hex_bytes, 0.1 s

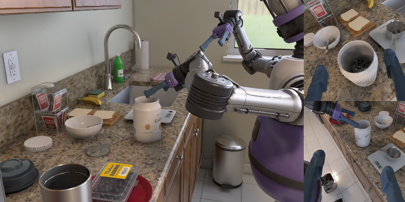R 264 181 1359, -57 54 -62, -55 30 78, 100. L 18 314 1104, -65 58 49, 60 0 80, 100. Camera 1438, 0 31 95, 100 1 0

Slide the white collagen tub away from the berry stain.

8008008008008008000007E87FC86E800800800002
